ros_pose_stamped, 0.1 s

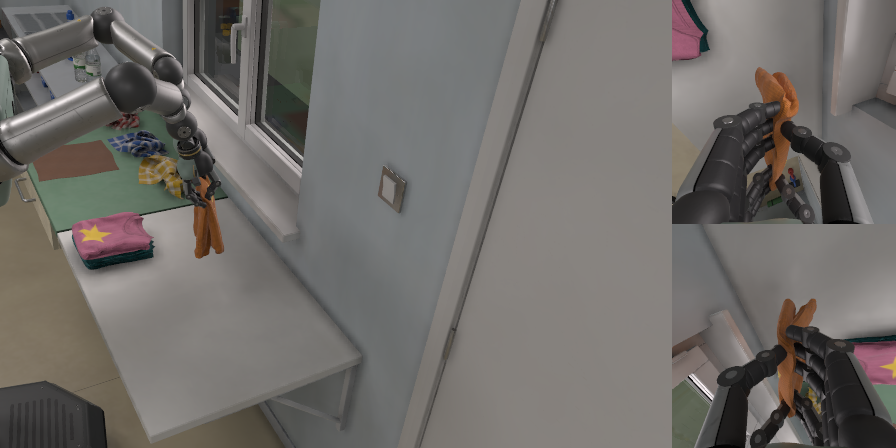R 587 -1 1085, 28 6 -96, -96 6 -28, 3, tips 0 -5 142, 23 11 147, 0 16 148, -23 12 148. L 595 111 1086, 27 -9 -96, 96 -5 28, 3, tips 0 5 142, 23 -11 147, 0 -16 149, -23 -12 147. Base. Camera 287 -1511 2049, 35 76 -55, 93 -34 12
right_pose: {position: {x: 0.5869, y: -0.0014, z: 1.0848}, orientation: {x: -0.683, y: 0.716, z: -0.075, w: 0.123}}
right_gripper: {position: 0.0035}
right_thumb: {thumb_x: 0.0000, thumb_y: -0.0055, thumb_z: 0.1422}
right_index: {index_x: 0.0230, index_y: 0.0113, index_z: 0.1471}
right_middle: {middle_x: 0.0000, middle_y: 0.0157, middle_z: 0.1485}
right_ring: {ring_x: -0.0230, ring_y: 0.0120, ring_z: 0.1476}
left_pose: {position: {x: 0.5952, y: 0.1112, z: 1.0859}, orientation: {x: 0.723, y: 0.676, z: 0.068, w: 0.128}}
left_gripper: {position: 0.0030}
left_thumb: {thumb_x: 0.0000, thumb_y: 0.0051, thumb_z: 0.1419}
left_index: {index_x: 0.0230, index_y: -0.0109, index_z: 0.1469}
left_middle: {middle_x: 0.0000, middle_y: -0.0156, middle_z: 0.1486}
left_ring: {ring_x: -0.0230, ring_y: -0.0119, ring_z: 0.1474}
base: {forward: 0.0000, left: 0.0000, turn_left: 0.000}

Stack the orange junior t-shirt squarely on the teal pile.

right_pose: {position: {x: 0.5862, y: -0.0013, z: 1.0851}, orientation: {x: -0.683, y: 0.716, z: -0.076, w: 0.124}}
right_gripper: {position: 0.0000}
right_thumb: {thumb_x: 0.0000, thumb_y: 0.0006, thumb_z: 0.1393}
right_index: {index_x: 0.0230, index_y: 0.0104, index_z: 0.1469}
right_middle: {middle_x: 0.0000, middle_y: 0.0097, middle_z: 0.1466}
right_ring: {ring_x: -0.0230, ring_y: 0.0096, ring_z: 0.1463}
left_pose: {position: {x: 0.5944, y: 0.1114, z: 1.0863}, orientation: {x: 0.723, y: 0.676, z: 0.068, w: 0.128}}
left_gripper: {position: 0.0000}
left_thumb: {thumb_x: 0.0000, thumb_y: -0.0006, thumb_z: 0.1389}
left_index: {index_x: 0.0230, index_y: -0.0098, index_z: 0.1465}
left_middle: {middle_x: 0.0000, middle_y: -0.0093, middle_z: 0.1464}
left_ring: {ring_x: -0.0230, ring_y: -0.0101, ring_z: 0.1468}
base: {forward: -0.0303, left: 0.0153, turn_left: 0.110}
